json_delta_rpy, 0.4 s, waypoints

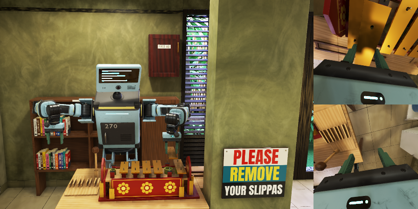R 481 -367 1013, 0 0 -100, 0 -100 0, 70. L 583 363 972, -1 0 -100, -1 -100 0, 51. Base. Camera 2189 156 1538, -98 7 -17, 7 100 1

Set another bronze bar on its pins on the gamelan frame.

{"right": {"position": {"x": -0.7, "y": -0.5, "z": 0.2}, "rotation": {"roll": 0.1, "pitch": 0.0, "yaw": 0.0}}, "left": {"position": {"x": 60.7, "y": -24.6, "z": -28.7}, "rotation": {"roll": 0.2, "pitch": -0.7, "yaw": 0.5}, "grip": 0.35}, "base": {"forward": 0.1, "left": 0.2, "turn_left": 0.0}}
